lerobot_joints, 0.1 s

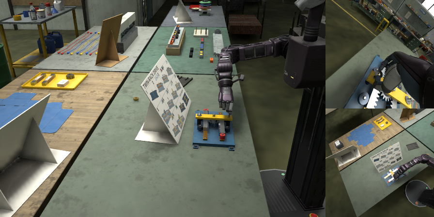R joints 83 5 -83 79 89 -57 -3, 483 183 91, -9 6 -99, 26 96 3, 9, tips 14 24 91, 15 52 92, 6 38 53, -8 36 47, -18 35 43. Torso joints 647. Base. Camera 918 1327 739, -10 -88 -46, -99 13 -2
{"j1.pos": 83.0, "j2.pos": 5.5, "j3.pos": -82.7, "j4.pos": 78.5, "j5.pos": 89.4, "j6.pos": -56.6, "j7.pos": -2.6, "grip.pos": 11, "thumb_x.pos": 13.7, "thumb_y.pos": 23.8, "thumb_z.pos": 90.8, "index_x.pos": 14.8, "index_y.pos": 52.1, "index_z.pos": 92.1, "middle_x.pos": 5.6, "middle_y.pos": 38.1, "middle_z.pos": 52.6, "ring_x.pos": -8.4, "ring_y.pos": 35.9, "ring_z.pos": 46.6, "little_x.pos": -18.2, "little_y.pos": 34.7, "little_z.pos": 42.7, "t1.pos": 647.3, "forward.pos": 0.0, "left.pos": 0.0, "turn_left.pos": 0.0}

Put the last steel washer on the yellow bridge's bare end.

{"j1.pos": 82.8, "j2.pos": 5.6, "j3.pos": -82.8, "j4.pos": 78.7, "j5.pos": 89.1, "j6.pos": -56.3, "j7.pos": -2.6, "grip.pos": 0, "thumb_x.pos": 13.7, "thumb_y.pos": 29.7, "thumb_z.pos": 87.8, "index_x.pos": 16.0, "index_y.pos": 45.1, "index_z.pos": 88.5, "middle_x.pos": 5.6, "middle_y.pos": 38.2, "middle_z.pos": 52.5, "ring_x.pos": -8.5, "ring_y.pos": 36.2, "ring_z.pos": 46.3, "little_x.pos": -17.9, "little_y.pos": 34.7, "little_z.pos": 42.7, "t1.pos": 647.4, "forward.pos": 0.1, "left.pos": 0.0, "turn_left.pos": 0.0}
